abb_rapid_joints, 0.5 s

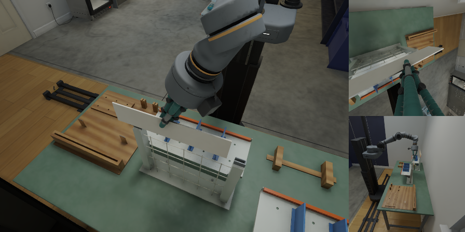R joints -1 -7 55 49 -54 94 -46, 711 -56 366, 3 -42 -91, 51 -78 37, 8. Torso joints 913. Base. Camera 999 120 768, -59 -30 -75, -43 90 -3
MoveAbsJ [-1.1,-6.5,54.9,49.4,-53.5,94.1,-45.6], vmax, fine, tool0;
g_MoveTo 8.3;
Set_torso [912.5];
Set_base [0.0,0.0,0.0];

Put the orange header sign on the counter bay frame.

MoveAbsJ [-3.8,-8.5,53.1,53.5,-53.6,95.9,-41.5], vmax, fine, tool0;
g_MoveTo 0.4;
Set_base [0.0,-0.1,0.0];
